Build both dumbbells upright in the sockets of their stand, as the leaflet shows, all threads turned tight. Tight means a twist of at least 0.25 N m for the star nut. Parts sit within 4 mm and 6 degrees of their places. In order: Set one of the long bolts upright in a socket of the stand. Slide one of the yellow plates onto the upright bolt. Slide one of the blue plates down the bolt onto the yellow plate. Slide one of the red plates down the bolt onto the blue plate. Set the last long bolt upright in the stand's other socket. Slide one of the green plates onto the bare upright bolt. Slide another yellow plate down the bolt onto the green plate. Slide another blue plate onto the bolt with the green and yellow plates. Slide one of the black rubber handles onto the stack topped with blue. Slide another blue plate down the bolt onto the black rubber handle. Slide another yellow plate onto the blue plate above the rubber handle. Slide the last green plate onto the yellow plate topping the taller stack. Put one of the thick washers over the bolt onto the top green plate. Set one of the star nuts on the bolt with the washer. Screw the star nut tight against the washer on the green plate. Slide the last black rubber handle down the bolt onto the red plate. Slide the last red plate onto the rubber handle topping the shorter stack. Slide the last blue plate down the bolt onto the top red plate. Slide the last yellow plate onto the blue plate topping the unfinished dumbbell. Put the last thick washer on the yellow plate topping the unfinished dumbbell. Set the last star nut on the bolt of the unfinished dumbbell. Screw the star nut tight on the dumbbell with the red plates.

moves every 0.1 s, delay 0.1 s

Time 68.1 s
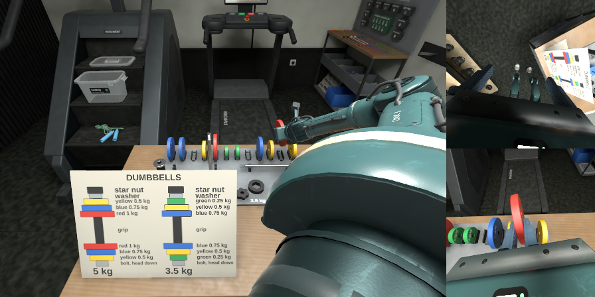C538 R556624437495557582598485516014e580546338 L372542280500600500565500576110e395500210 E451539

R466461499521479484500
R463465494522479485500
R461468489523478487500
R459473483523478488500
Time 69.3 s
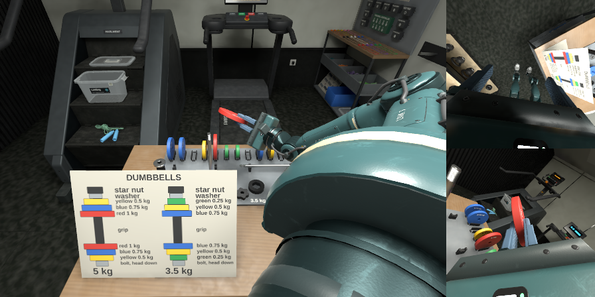C538 R509596413425493566539415535014e582544337 L372542280500600500565500576110e396500210 E451539

R470487465522477490500
R475486466522477490500
R478486467521478489500
R484486472518481489500
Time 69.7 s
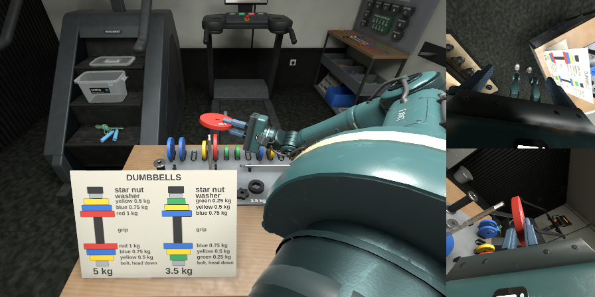C538 R497592398406492534514402517014e582544337 L372542280500600500565500576110e396500210 E451539

R489488479515485491500
R494491489509492496500
hold
hold
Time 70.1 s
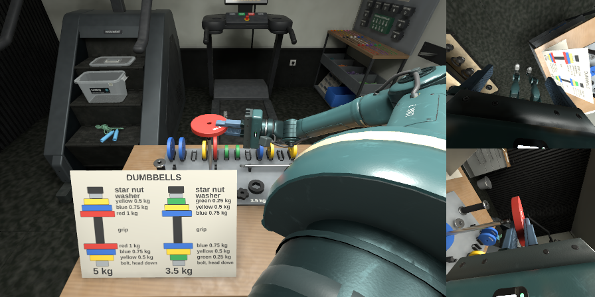C538 R493589390401501516499400501014e583541336 L372542280500600500565500576110e396500210 E451539

hold
R499500496501500503500
R498503493
R498503493
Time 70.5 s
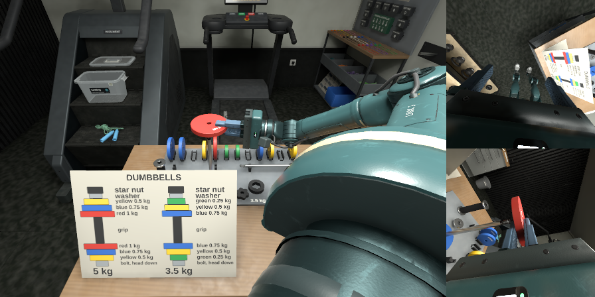C538 R493590390401499516501400501014e583541336 L372542280500600500565500576110e396500210 E451539

hold
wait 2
R500498500
R500500500501499502500
R500502499
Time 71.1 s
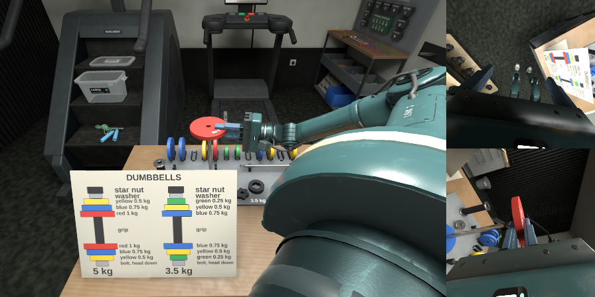C538 R492591389401499516501400501014e583541336 L372542280500600500565500576110e396500210 E451539

R501502499
R500502499
R500502499
R500503499
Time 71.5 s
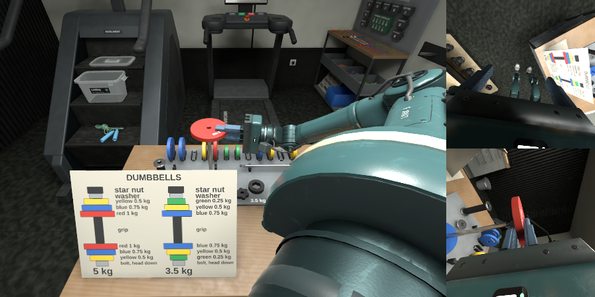C538 R493593389401499516501400501014e582543337 L372542280500600500565500576110e396500210 E451539

R500502500
R500502500501500503500
R500501499
R500501499
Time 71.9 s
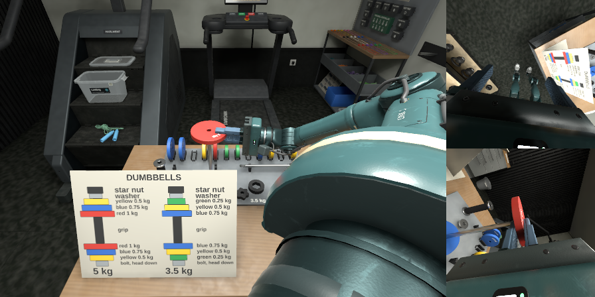C538 R493595389401498516502400500014e581544337 L372542280500600500565500576110e396500210 E451539

hold
hold
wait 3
R499495499
hold
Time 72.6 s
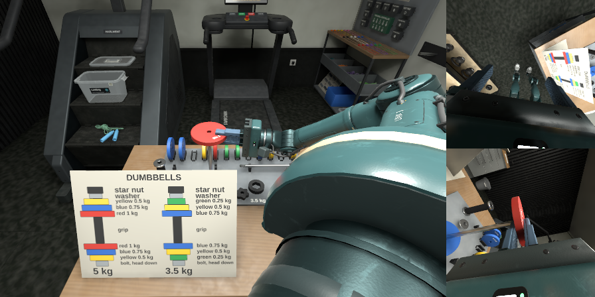C538 R493596389401498516502400500014e581545337 L372542280500600500565500576110e396500210 E451539

hold
hold
R500505499
R500514499
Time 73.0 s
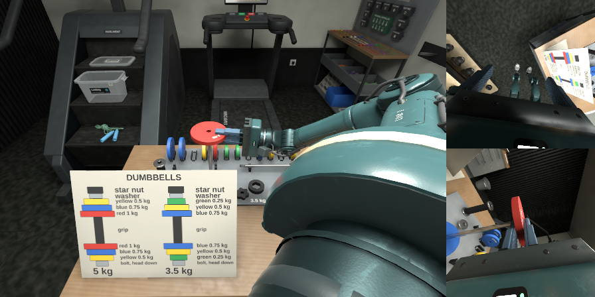C538 R492595389401498516502400500014e581545337 L372542280500600500565500576110e396500210 E451539

R500527499
R499535500
R499542499
R499543500
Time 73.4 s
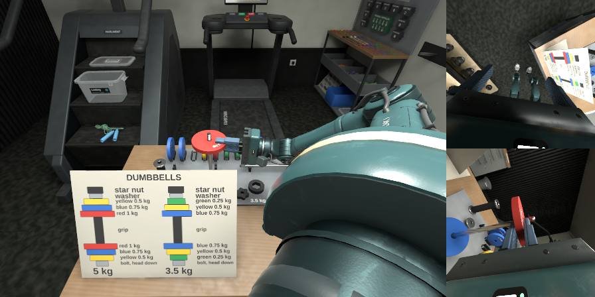C538 R492606389401498516502400500014e577552340 L372542281500600500565500576110e396500210 E451539

R499544500
R499544500
R499541500
R499536500
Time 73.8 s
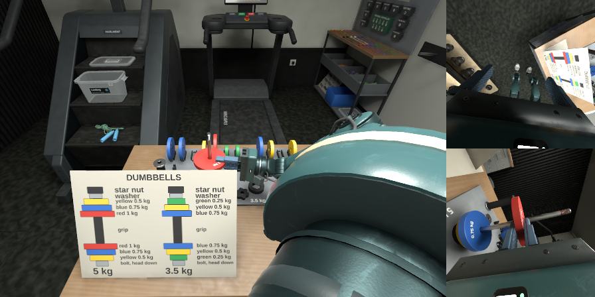C538 R492626389401497516503400500014e568567341 L372542280500600500565500576110e396500210 E451539

R499525500
R499516500
R499506500
hold
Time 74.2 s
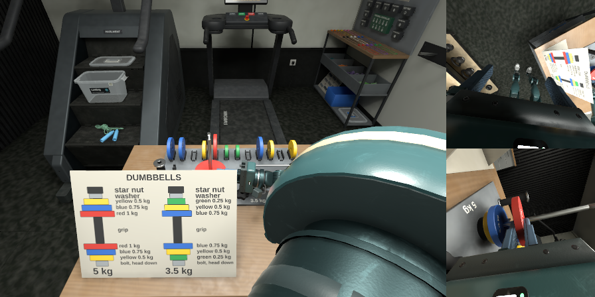C538 R492639389401498516502400501014e560578339 L372542280500600500565500576110e396500210 E451539

hold
R499497500500500500528
hold
hold
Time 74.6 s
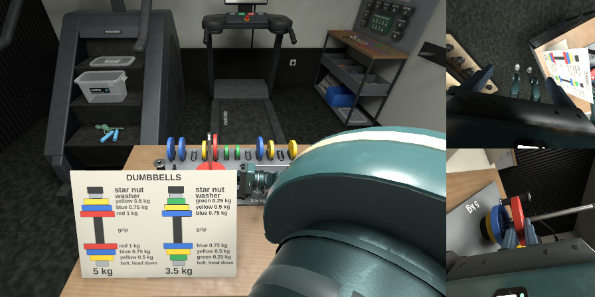C538 R492639389401498516502400501022e560579339 L372542280500600500565500576110e395500210 E451539

hold
hold
hold
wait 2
R500499499
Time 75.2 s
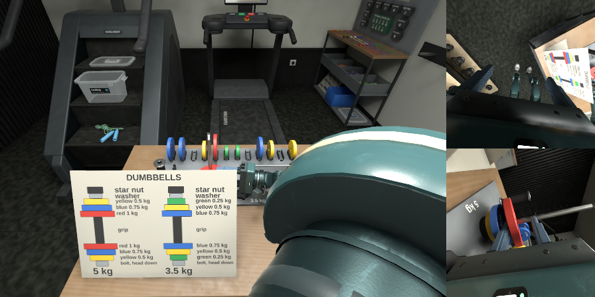C538 R492639389401499516502400501043e560579339 L372542281500600500565500576110e395500210 E451539

R507499498
R516499497
R525499496
R530499496500501500500
R536501498496506495500
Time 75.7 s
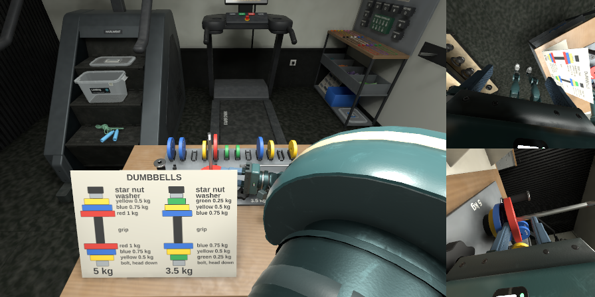C538 R498639388401498516502400501043e562578338 L372542281500600500565500576110e396500210 E451539

R541502501490511489500
R542505506485515484500
R538506512483519482500
R533507519482521482500
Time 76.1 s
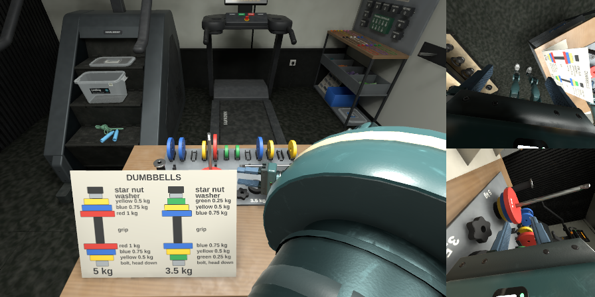C538 R513640390405514529490401513042e573567338 L372542281500600501565500576110e395500210 E451539

R529506523482522483500
R526505526482523484500
R525504528483524485500
R523504528483525486500
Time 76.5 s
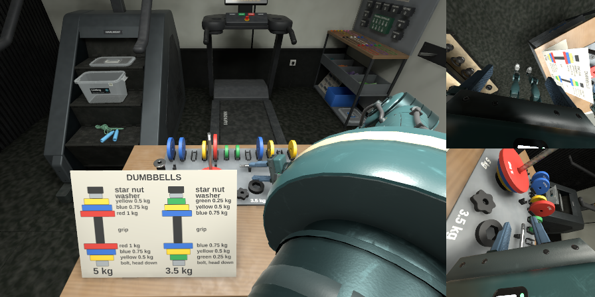C538 R525642399425545548476413544042e580552338 L372542281500600501565500576110e395500210 E451539

R523502526483525486500
R525501523483525485500
R527500518482525485500
R529498512482524485500
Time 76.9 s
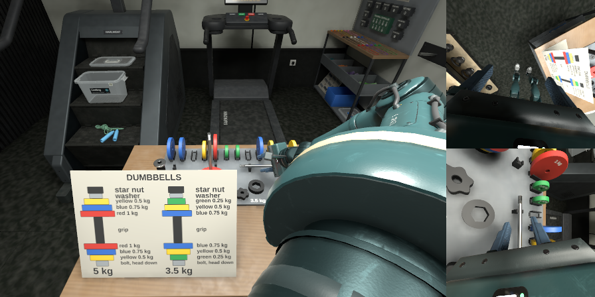C538 R535643409455570555481432571042e582546337 L372542281500600501565500576110e396500210 E451539

R532495507483523484500
R532494501485520486500
R527495497487515489500
R516497497492509493500
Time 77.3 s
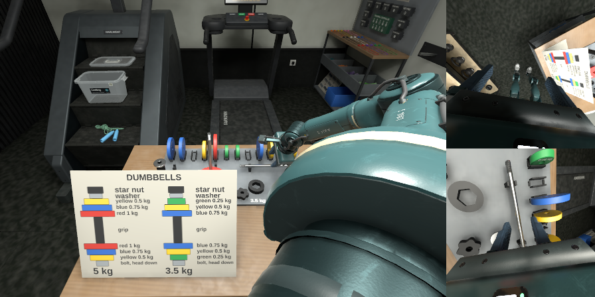C538 R547642412488589544496455589042e581544338 L372542281500600501565500576110e396500210 E451539

R505499498
hold
hold
hold
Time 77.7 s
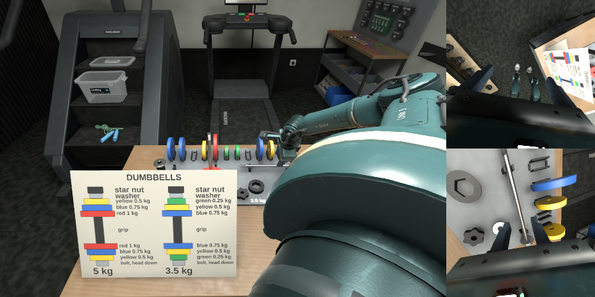C538 R551641411497592539501461592042e581544338 L372542281500600501565500576110e396500210 E451539

hold
R500501501
R500502501
R500502501
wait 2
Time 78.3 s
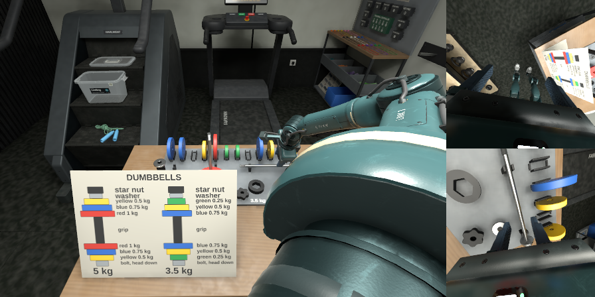C538 R551642412497592539500461592042e581545338 L372542281500600501565500576110e396500210 E451539

R501505502500500499488
R502512504
R503519506
R503522508
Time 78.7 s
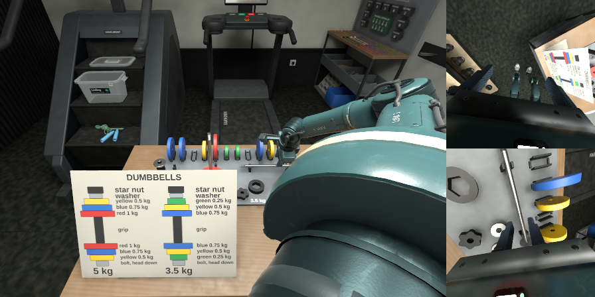C538 R552645413498592539500461592030e580547339 L372542281500600501565500576110e396500210 E451539

R502522509500501500500
R501521509
R500518507
R500514505
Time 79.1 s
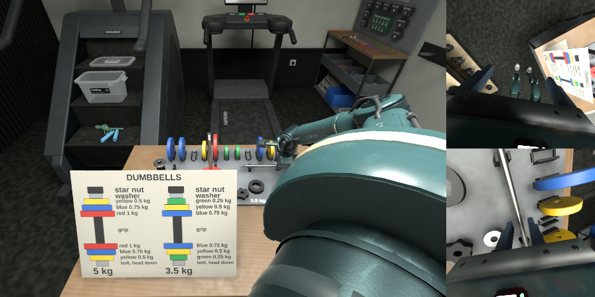C538 R553654416498592538501462592030e575555340 L372542281500600501565500576110e396500210 E451539

R500507503
hold
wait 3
R500500500500500500470
hold
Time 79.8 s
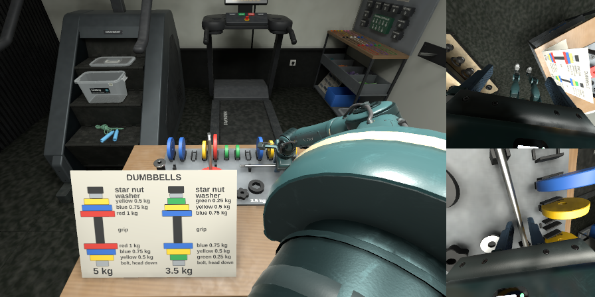C538 R553657417498592538501462592030e573559341 L372542281500600501565500576110e396500210 E451539

hold
hold
hold
hold
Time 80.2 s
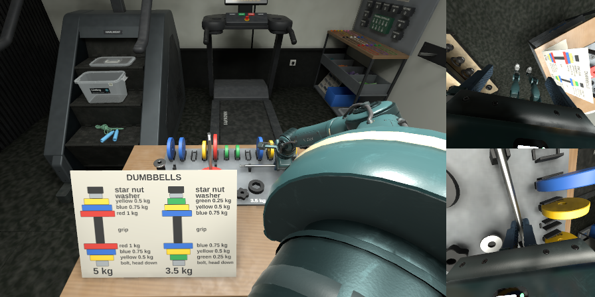C538 R553657417498592538501462592012e573559341 L372542281500600501565500576110e396500210 E451539

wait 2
R500499500
R500492500
R500482501
R499472503502502503500
R496467505503505508500
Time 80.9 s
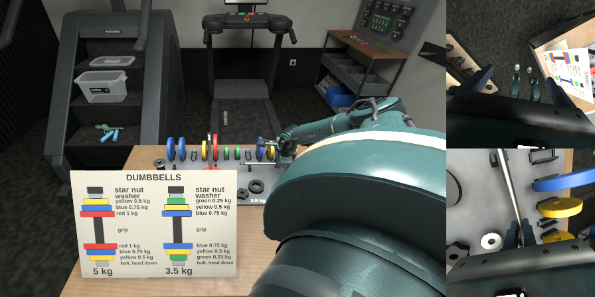C538 R553652417498592538501462592011e574556341 L372542281500600500565500576110e395500210 E451539

R491469509506510516500
R486474513508514523500
R483478515509515526500
R481478514510515525500
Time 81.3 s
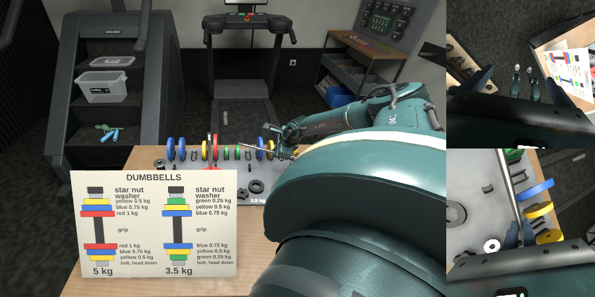C538 R548641422481586548526457587011e579549339 L372542281500600500565500576110e395500210 E451539

R481480509510514523500
R483482505510512521500
R483483502510511520500
R481483498511511522500
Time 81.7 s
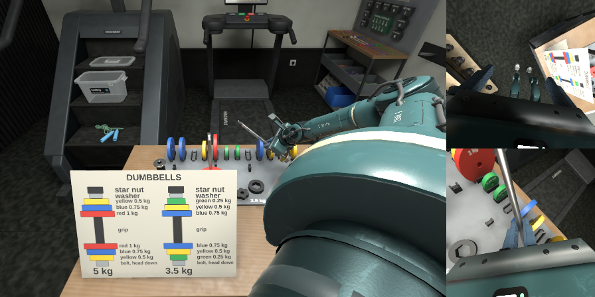C538 R540633425466569564556460573011e581546338 L372542281500600500565500576110e396500210 E451539

R479483491513512525500
R480485482514512526500
R483486474515512526500
R487489465515512526500
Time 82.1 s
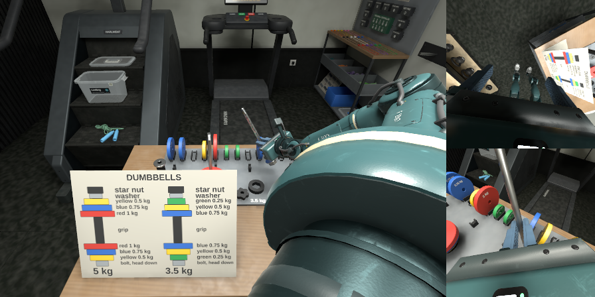C538 R532627420458542581579473555011e582545337 L372542281500600500565500576110e396500210 E451539

R490492458515511525500
R494494454515510523500
R497496457513508519500
R499498466509506514500e499522496
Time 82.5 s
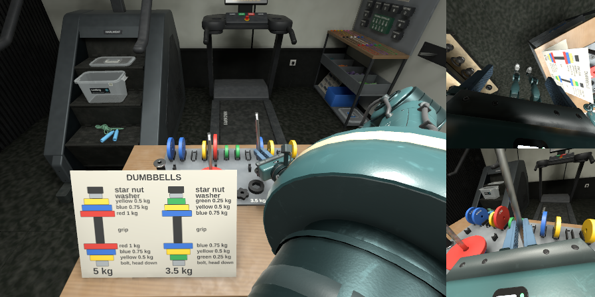C538 R529624402463510593593494537011e581551337 L372542281500600500565500576110e396500210 E451539

R499498479506503509500
R500499490
R499498498502500501500
hold
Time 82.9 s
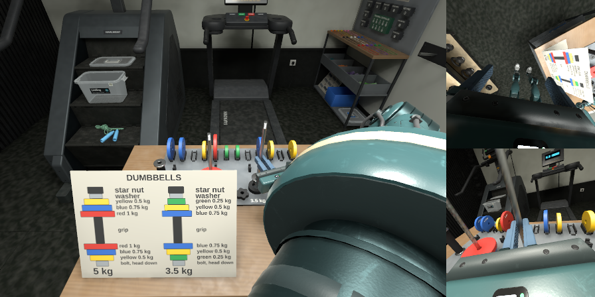C538 R529624395467500594594502533011e581557336 L372543281500600501565500576110e395500210 E451539

hold
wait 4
R499504500
R499509500
R499512500
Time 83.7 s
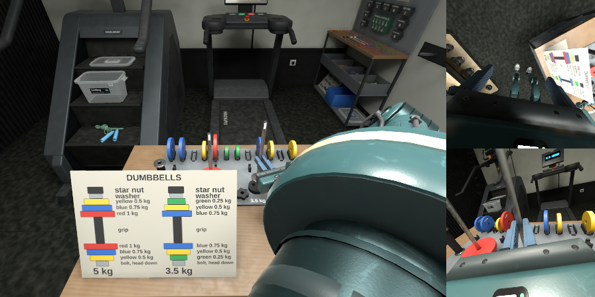C538 R529625395467499594594502533011e581558336 L372543281500600501565500576110e395500210 E451539

R500511500
R500507499
hold
hold
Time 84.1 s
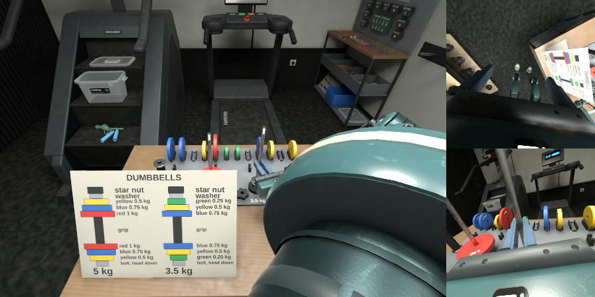C538 R529629395467499594594502533011e580562335 L372543281500600500565500576110e395500210 E451539

hold
R500501500
R500504500
R500505500
R500505500
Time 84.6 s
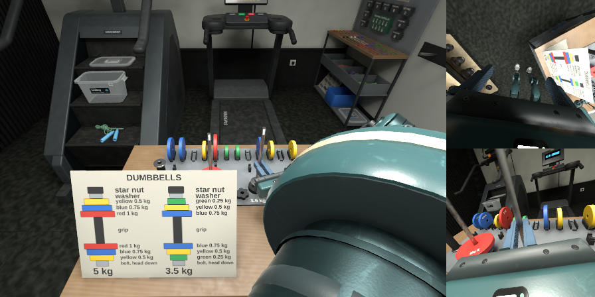C538 R529630395467499594594502533011e579563335 L372543281500600501565500576110e395500210 E451539

R500505500
R500505500
R500505500
R500505500
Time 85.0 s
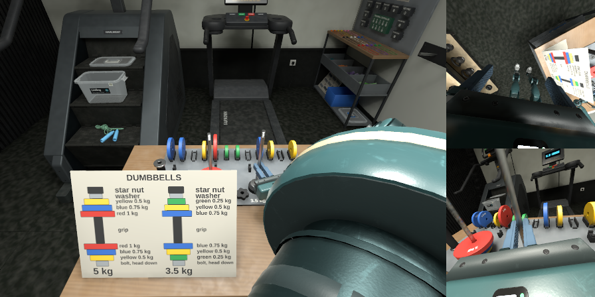C538 R529633395467499594594502533011e579565335 L372543281500600501565500576110e395500210 E451539

hold
hold
hold
R500500500500500500521
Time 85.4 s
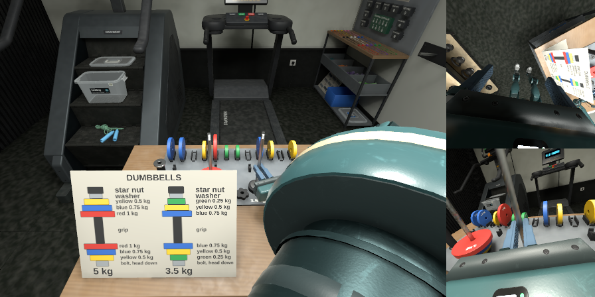C538 R529634395467499594594502533011e578566334 L372543281500600500565500576110e395500210 E451539

hold
hold
hold
hold
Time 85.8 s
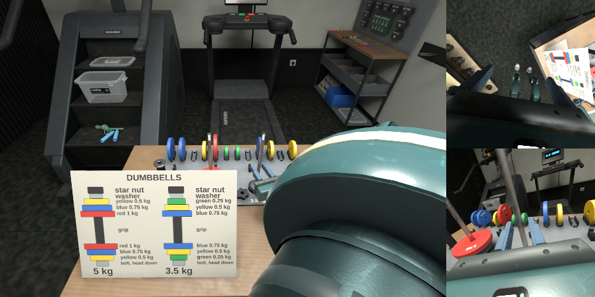C538 R529634395467499594594502533032e578566334 L372543281500600501565500576110e395500210 E451539

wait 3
R501500495
R504500488
R506500480499501501500
R506499475497502503500
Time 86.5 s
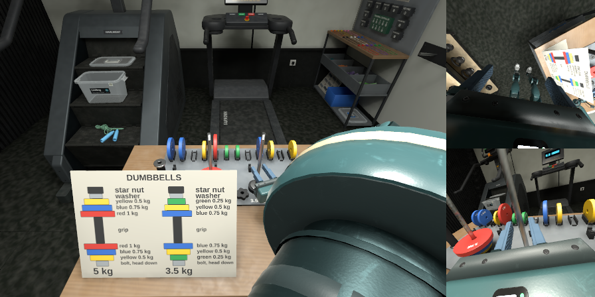C538 R529634393467499594594502533032e579566334 L372543281500600501565500576110e396500210 E451539

R502499477492504508500
R495498485486508514500
R488496492481512519500
R485495496480513520500
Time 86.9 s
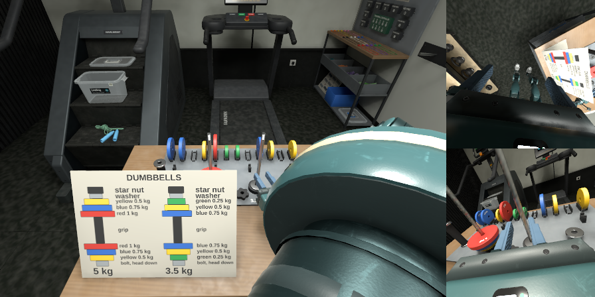C538 R530634384473507596595516526032e580563334 L372543281500600501565500576110e395500210 E451539

R486494498480512521500
R487493501480512522500
R487491504481512523500
R487490507482513523500
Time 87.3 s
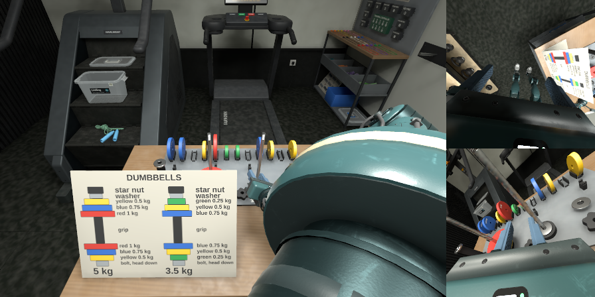C538 R524631383484529594587549500032e581557336 L372543281500600501565500576110e395500210 E451539

R487489510483513524500
R488488513484514524500
R488488517486514524500
R489488520487515524500
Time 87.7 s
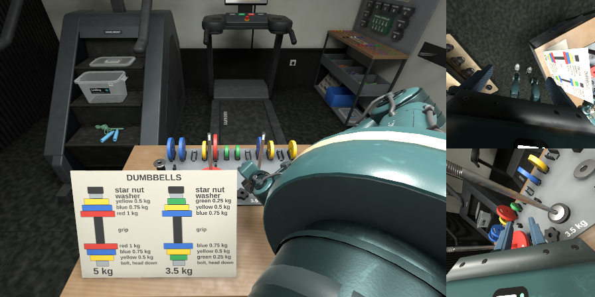C538 R519627387488547587563571470032e581550337 L372543281500600501565500576110e395500210 E451539

R490488522488516525500
R490489524489517525500
R491491525490517525500
R491494526491518524500
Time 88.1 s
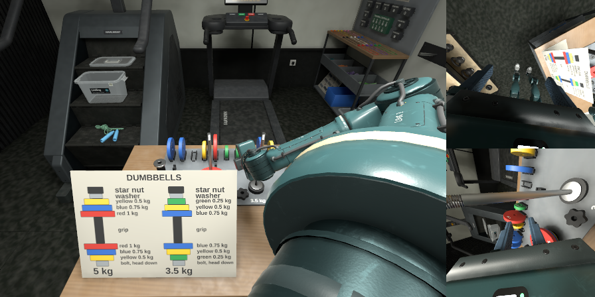C538 R514622396488558581526580446032e581546338 L372543281500600501565500576110e395500210 E451539

R492496526492519524500
R492498526493520523500
R493501526494522522500
R493504524494522522500
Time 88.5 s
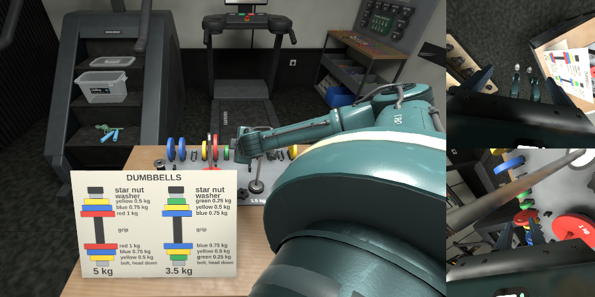C538 R511620407488564576481574435032e579550339 L372543281500600501565500576110e395500210 E451539

R494507523493522521500
R494509522494523521500
R494512520494524520500
R494515519494524520500e480524504
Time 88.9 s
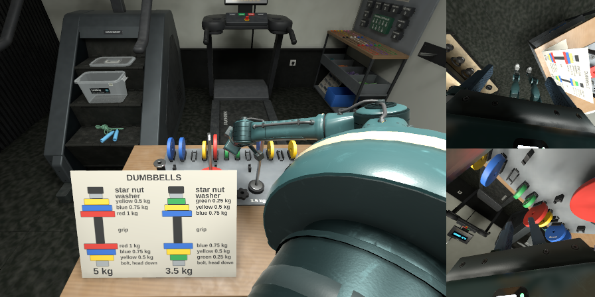C538 R508622417492568573440555442032e574560340 L372543281500600501565500576110e395500210 E451539

R493517518493524520500e478522504
R493520516493524519500
R493522514493524519500
R493525513493525519500
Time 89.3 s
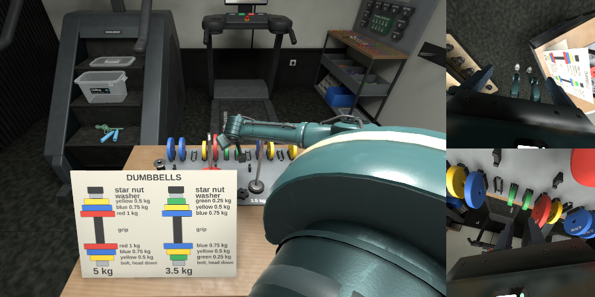C538 R505629424496574568411528464032e564570342 L372542281500600501565500576110e395500210 E451539

R492525511493523517500
R493522509494519514500
R495515506496513510500
R498507503
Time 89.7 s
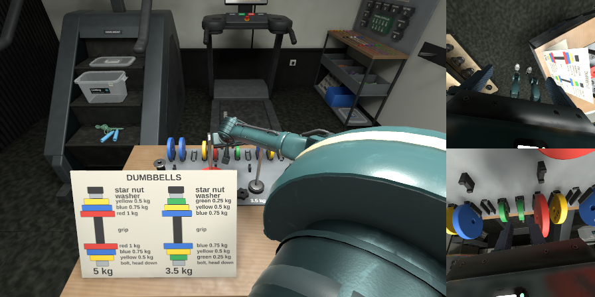C538 R502640429498580560400502494032e553579342 L372543281500600501565500576110e396500210 E451539

R500501501500502501500
hold
hold
R500505503
